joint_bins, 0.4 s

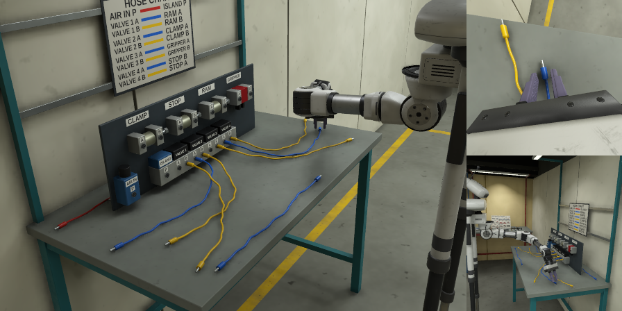R joints -3 85 99 80 -79 -52 -15, 750 -459 30, 20 -45 -87, -92 -40 0, 26. Torso joints 661. Base. Camera -54 1337 769, 53 -75 -41, -83 -56 -4

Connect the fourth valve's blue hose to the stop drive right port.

127 125 129 128 131 130 127 60 128 128 128 128
